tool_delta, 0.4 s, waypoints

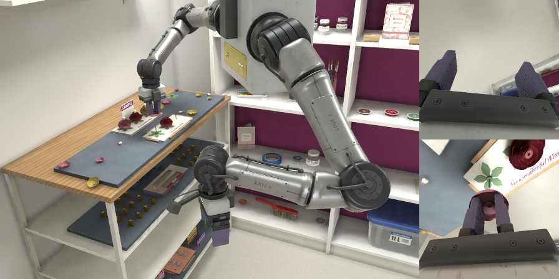R -249 610 1501, 0 100 0, 84 1 55, 20. L -12 630 781, 0 100 0, -27 0 96, 94. Base. Camera 742, -2 45 89, 100 4 0

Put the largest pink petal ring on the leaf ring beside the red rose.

R499501542500500496503 B500500500
